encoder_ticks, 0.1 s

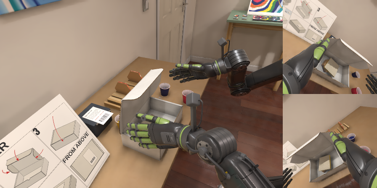R joints 38 18 -32 131 8 -95 116, 513 -67 203, 58 70 -42, 70 -69 -19, 29, tips 56 104 74, 27 143 97, 4 154 102, -18 145 97, -40 123 85. L joints 57 58 -49 112 63 -46 102, 558 154 205, 24 -88 -41, -91 -35 21, 29, tips 55 -104 74, 27 -143 97, 4 -153 102, -18 -145 97, -39 -123 85. Torso joints 389. Base. Camera 473 565 614, 26 -76 -60, -96 -29 -5
2482,2255,1684,3536,2135,965,3373,29,56,104,74,27,143,97,4,154,102,-18,145,97,-40,123,85,2701,2708,1491,3321,2765,1524,3206,29,55,-104,74,27,-143,97,4,-153,102,-18,-145,97,-39,-123,85,389,0,0,2048

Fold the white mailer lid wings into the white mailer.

2482,2227,1742,3522,2148,949,3420,29,56,104,74,27,143,97,4,154,102,-18,145,97,-40,122,85,2716,2691,1510,3282,2802,1499,3261,29,55,-104,74,27,-143,97,4,-153,102,-18,-145,97,-39,-123,85,389,0,0,2048
